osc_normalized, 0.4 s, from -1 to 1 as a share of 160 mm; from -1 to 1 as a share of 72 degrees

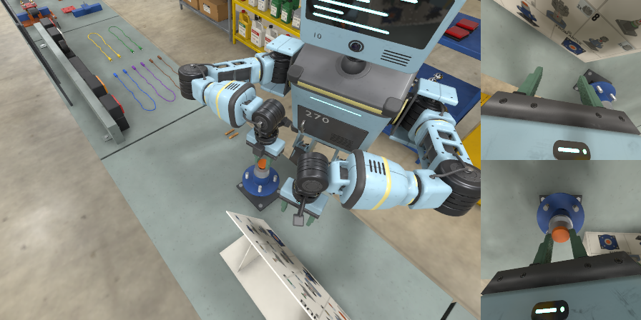R 389 -127 184, 1 0 -100, 9 100 0, 32. L 510 49 196, 0 1 -100, -2 -100 -1, 68. Base. Camera 870 84 882, -51 -32 -80, -53 85 0

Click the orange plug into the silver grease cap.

[0.002, 0.001, -0.081, 0.000, 0.000, 0.007, 1.00, 0.000, 0.000, 0.000, 0.000, 0.000, 0.000, -0.24, 0.000, 0.000, 0.000]
